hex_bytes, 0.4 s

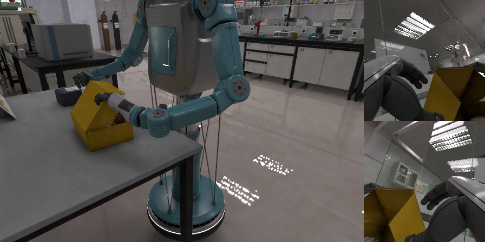R -412 294 1000, 37 47 -81, -28 -77 -57, 62, tips 15 8 124, 21 85 126, 4 85 125. L -251 294 768, -63 47 63, 63 77 6, 62, tips 16 -8 124, 21 -85 126, 4 -86 125. Base. Camera 1247, 0 41 91, 100 1 0

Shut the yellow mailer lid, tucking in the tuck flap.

8B29077AEBC35F184E5898008008008008008008008008006B36ED83D3D16E39C77B37FD7AD80080085880080085F800800800800
